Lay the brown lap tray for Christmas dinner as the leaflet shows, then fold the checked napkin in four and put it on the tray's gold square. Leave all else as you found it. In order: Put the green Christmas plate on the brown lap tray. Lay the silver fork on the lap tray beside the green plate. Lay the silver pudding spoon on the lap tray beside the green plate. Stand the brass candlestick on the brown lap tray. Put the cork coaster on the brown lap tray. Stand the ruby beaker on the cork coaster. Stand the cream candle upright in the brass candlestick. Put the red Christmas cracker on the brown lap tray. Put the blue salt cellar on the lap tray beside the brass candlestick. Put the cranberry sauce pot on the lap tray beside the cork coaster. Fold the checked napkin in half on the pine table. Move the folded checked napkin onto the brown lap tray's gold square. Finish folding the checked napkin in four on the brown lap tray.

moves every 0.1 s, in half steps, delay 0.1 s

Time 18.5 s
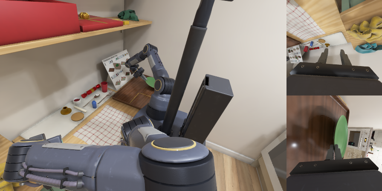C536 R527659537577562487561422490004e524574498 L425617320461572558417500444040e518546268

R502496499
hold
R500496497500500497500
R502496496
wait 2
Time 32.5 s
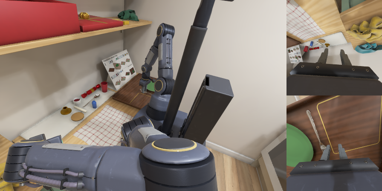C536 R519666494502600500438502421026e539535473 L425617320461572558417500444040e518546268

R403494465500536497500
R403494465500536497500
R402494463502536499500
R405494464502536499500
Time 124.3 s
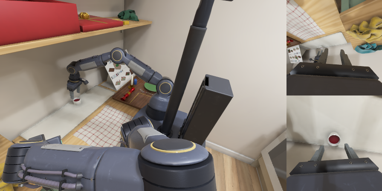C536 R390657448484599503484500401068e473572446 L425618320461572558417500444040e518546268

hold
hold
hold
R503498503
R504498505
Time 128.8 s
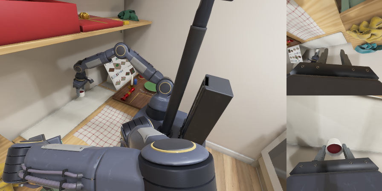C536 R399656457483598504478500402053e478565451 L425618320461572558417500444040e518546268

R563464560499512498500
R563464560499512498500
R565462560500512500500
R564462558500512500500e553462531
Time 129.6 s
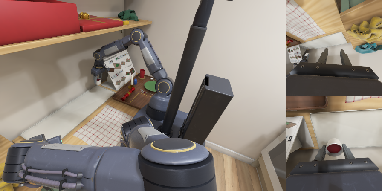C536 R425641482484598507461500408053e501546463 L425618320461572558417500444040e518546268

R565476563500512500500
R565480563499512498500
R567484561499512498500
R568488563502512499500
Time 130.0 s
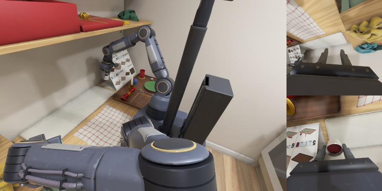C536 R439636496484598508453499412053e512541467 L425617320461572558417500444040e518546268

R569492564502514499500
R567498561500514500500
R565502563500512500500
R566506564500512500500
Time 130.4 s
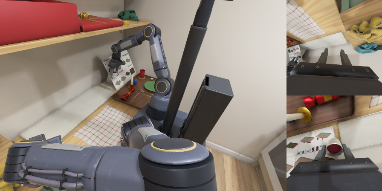C536 R454635509486598509445500417053e520538470 L425617320461572558417500444040e518546268

R567510561500512500500
R568514563500514500500
R567518561500512500500
R565522560500512500500
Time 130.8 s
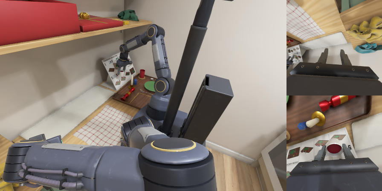C536 R468638523487599511437500422053e526539473 L425617320461572558417500444040e518545268

R565526560502512499500
R564528561503512500500
R563530560501512502500
R564530558500512500500
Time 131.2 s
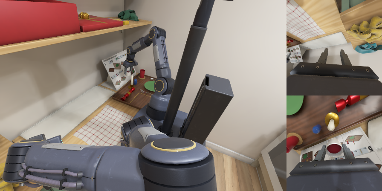C536 R481644536488598512430500428053e530542478 L425617320461572558417500444040e518545268

R564530558500512500500
R561530555500512500500
R564532558500512500500
R563530560500512500500
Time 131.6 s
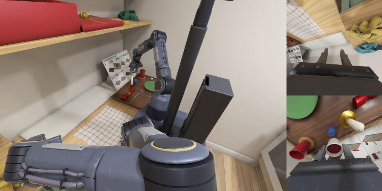C536 R495651549489599513424500435053e533547485 L425617320461572558417500444040e518545268

R560532557500512500500
R548540543501510502500
R532544528503506500500
R515526511
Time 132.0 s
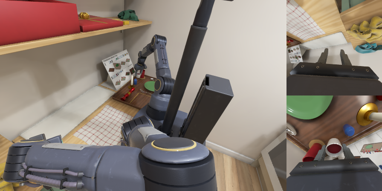C536 R506660559489598514419499441053e536555492 L425617320461572558417500444040e518546268

hold
R500498497500500500500
R500498497
R502500499
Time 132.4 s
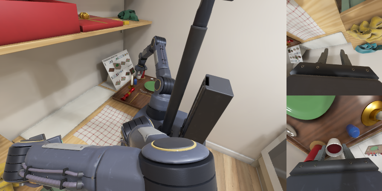C536 R507662560490598514419500441053e536558493 L425617320461572558417500444040e518545268

R502514499
R500532497
R500536497
R500530497
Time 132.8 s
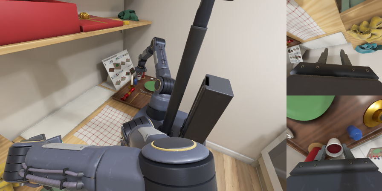C536 R507667560490599514419500441053e535560494 L425617320461572558417500444040e518545268

R500522497
R502514499
R502506499
hold
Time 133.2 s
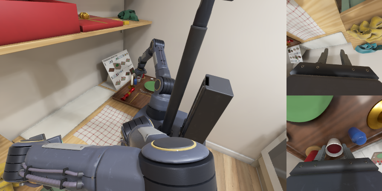C536 R507672560490598514419500441053e535563496 L425617320461572558417500444040e518545268

R502498499
hold
hold
hold
R500498497
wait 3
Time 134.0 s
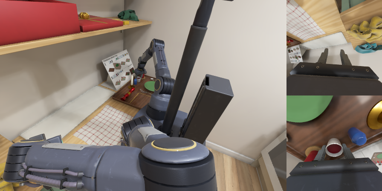C536 R507672560490598514419500441053e535563496 L425617320461572558417500444040e518545268

R502498499500500500513
hold
hold
hold
hold
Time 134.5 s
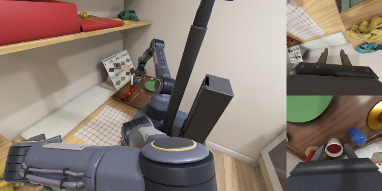C536 R507672560490598514419500441066e535563496 L425617320461572558417500444040e518545268

hold
R502464499 L506498516494506500500
R503432495 L510498533489514499500
R511424470500492500500 L514498546483520499500
R518434442499480498500 L516498555480524499500
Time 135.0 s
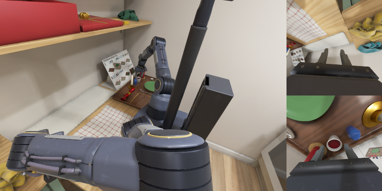C536 R507663559490598514419500441066e536559494 L426617325465575556414498450040e516543270

R528462417500472497500 L517498556479526497500
R534488402500466497500 L516500558479526497500
R530504392499462496500 L513506558480526499500
R518506386499456496500 L510510560480526499500
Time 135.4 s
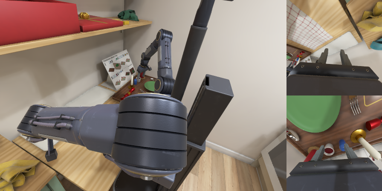C536 R513656541489599512434502425066e543545484 L429617338477584549406492468040e508535278

R496506386500452494500 L506514559479526497500
R476506396500450494500 L503518556479526497500
R458506409499452496500 L501520550480524499500e467444654
R449506423499456496500 L497522545483520499500e472460654
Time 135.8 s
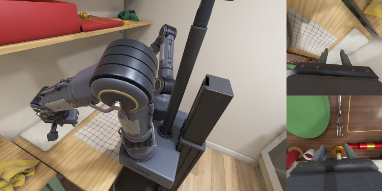C536 R511658517489599509465504406066e546537476 L430621350487592538401491488040e498525297

R443506425499456496500 L493530543483520499500e465482634
R433504420499452496500 L490540546483524499500e456498623
R428504420500452494500 L487544546483524499500
R425506417500450494500e456508501 L486548544482522497500
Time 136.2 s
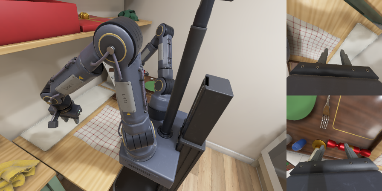C536 R497659501490599505499504400066e540536474 L428628361493596527401491506040e491520328

R425506417500448494500 L482552540483522499500
R426506418499448496500 L480552538486520499500
R425506417499448496500 L479554537486518499500
R426506418500450494500 L478552535485518498500
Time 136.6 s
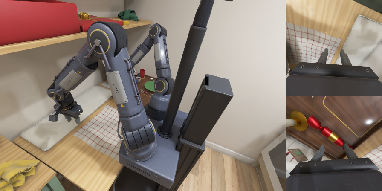C536 R480661484493600501538504407066e530538474 L424640370498599515403495523040e480525348

R426504418500450494500 L478552535486520499500
R425504417499448496500 L479556534486520499500
R428506420499450496500 L482558529487516501500e470550566
R425506417499448496500 L486560523490512501500
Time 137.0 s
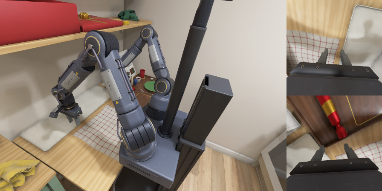C536 R464663466498600500570501428066e516542472 L419652378501600504407500537040e471534363

R429506421502450496500 L491554514494506500500
R437504428502456496500 L495544504497502500500
R455502449500470497500 L500528500
R480500477500486500500 L502512499
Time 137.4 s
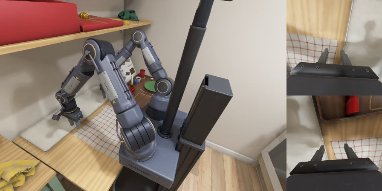C536 R449664450501600500590499456066e502548468 L417663380501600499409502541040e465543372

hold
hold
hold
hold
hold
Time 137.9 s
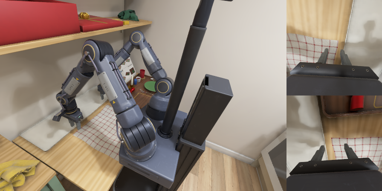C536 R448664449501600500591499459066e500550467 L417664380501600499409501540040e464544372

L500498497
hold
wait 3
R499498498 L499498498 B499499500
R496498498 L496498498 B498499500
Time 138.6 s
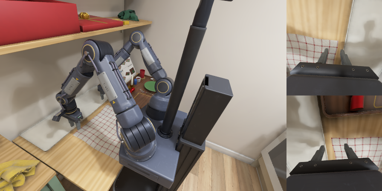C536 R448664449501600500591499459066e500550467 L417664380501600500409501540040e464544372

R495498497 L495498497 B497498500
R493500495 L493500495 B496497500
R490500495 L490500495 B495496500
R488498495 L488498495 B495496500
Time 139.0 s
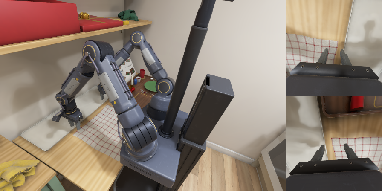C536 R448664449501600500591499459066e500550467 L417664380501600500409501540040e465544372

R485498495 L485498495 B494495500
R482498495 L483500493 B493494500
R482498495 L482500495 B491494500
R481498493 L481498493 B491493500
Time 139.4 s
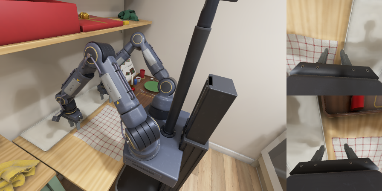C536 R447664449501600500591499459066e501552467 L417664380501600500409501540040e466546372

R479500491 L479498491 B491493500
R478500493 L475498493 B490492500
R475500493 L475500493e486514502 B489492500
R472496490 L474498491e486514502 B488491500
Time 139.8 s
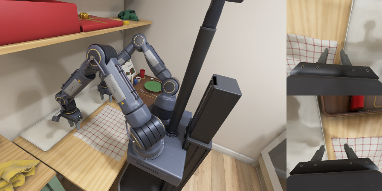C536 R448664449501600500591499459066e503554467 L416664380501600500409501540040e468547372

R472498490 L474498491e483514499 B488491500
R471500491 L471498491e482514495 B488490500
R471498491 L471500491e482516495 B487490500
R471498491 L470500489e480518496 B487490500
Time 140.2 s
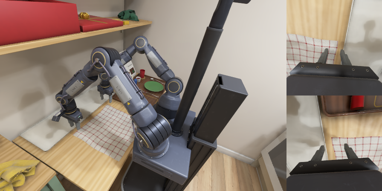C536 R447664449501600500591499459066e506557467 L417664380501600500409501540040e471550373

R470498489 L470498489 B487490500
R467500489 L467498489 B486490500
R468498491 L469498492 B486490500
R470498489 L470498489 B486489500
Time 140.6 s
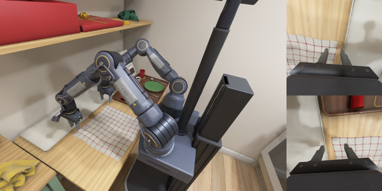C536 R447664449502600500591499459066e509560467 L417664380501600499409501540040e474553374

R471498491 L470498489 B487489501
R469500492 L468500491 B487490501
R470498489 L469498492 B487490500
R470498489 L470498489 B486490500
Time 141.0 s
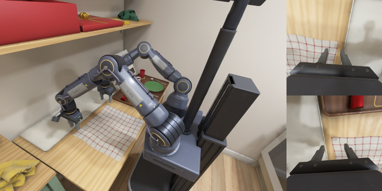C536 R447664448501600500591499460066e512564466 L417664379501600499408501540040e478557374

R471498491 L472498490 B487490500
R472498492 L474500491 B488491500
R474500491 L472500492 B488491500
R474500491 L474498491 B488491500
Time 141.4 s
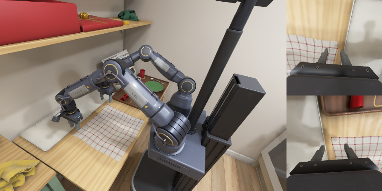C536 R447664448501600500591499460066e515569464 L417664379501600499408501540040e481561374

R477498491 L477498491 B489491500
R478498493 L478498493 B490492500
R478498493 L478500493 B491493500
R481498493 L482498495 B492494500
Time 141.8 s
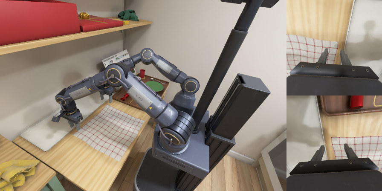C536 R448664448501600500591499460066e517573463 L417664379501600499408501540040e483565373

R482498495 L482498495 B492494500
R486498496 L485498495 B493494500
R489498496 L489498496 B494495500
R489500496 L489498496 B494496500
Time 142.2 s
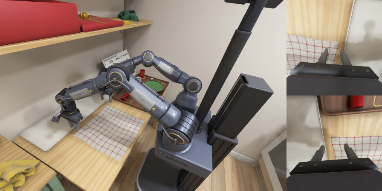C536 R448664448501600500591499460066e519576461 L417664379501600500408501540040e485568373

R490500495 L490498495 B495497500
R495496497 L495498497 B496497500
R496498498 L494498500
R499500498 B499499500
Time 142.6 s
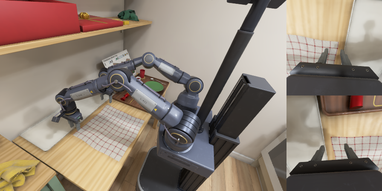C536 R448664448501600500591499460066e520578460 L417664379501600499408501540040e486570373

hold
L502498499
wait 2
R503498500500500500474 L503498500
hold
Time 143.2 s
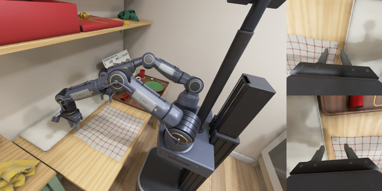C536 R448664448501600500591499460066e520579460 L417664379501600500408501540040e486570373

hold
hold
hold
hold
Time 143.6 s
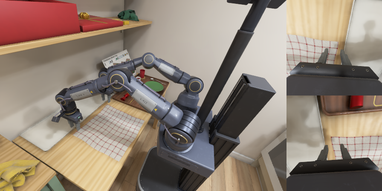C536 R448664448501600500591499460040e520579460 L417664379501600500408501540040e486570373

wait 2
R504524499 L504522502
R507548496498502501500 L505546503500502500500
R507556496 L505556503
R505544496 L503546503
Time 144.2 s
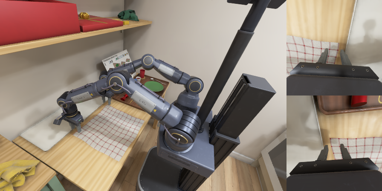C536 R448671447501600499591499459040e520581460 L417671379501600499409502541040e485573373

R506534498 L504534502
R503524500 L503524500
R503512500 L502512499
hold
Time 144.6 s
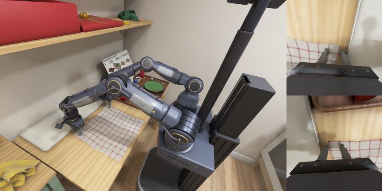C536 R449678447501600499591499459040e519586459 L417677380501600499409501541040e484578373

hold
R504502499500502500495 L506504498500502500495
R509502498 L509504498
R510502496500500500495 L512504495501500502495
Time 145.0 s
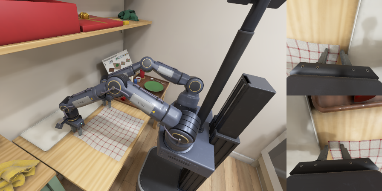C536 R449678447501600499591499458040e519586459 L418677380501600499409501542040e484578373

R510502496 L512504495501500502495
R510502496500500500495 L512504495500500500495
R512502495 L512506495500500500495
R512502495500500500495 L512504495500500500495
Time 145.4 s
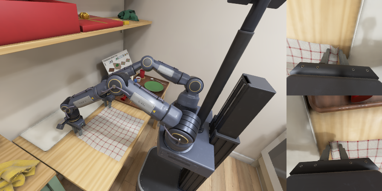C536 R450678446501600499591499458030e519584460 L419677379501600499409501542027e484576373

R510502496 L512506495500500500495
R510502496500500500495 L512506495500500500495
R510502496 L512506495500500500495
R509502498500500500495 L510506496502500499495
